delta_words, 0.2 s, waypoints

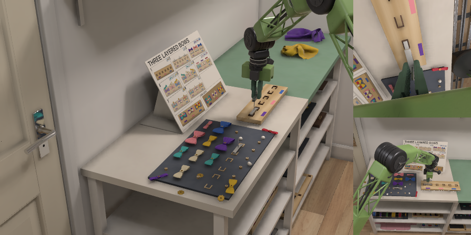R 279 823 1776, -1 100 -1, 89 1 -46, 11. Base. Camera 910, -1 45 89, 100 3 0

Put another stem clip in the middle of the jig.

R right 19 down 4 away 46 tipaway 0 close 11 B500500500
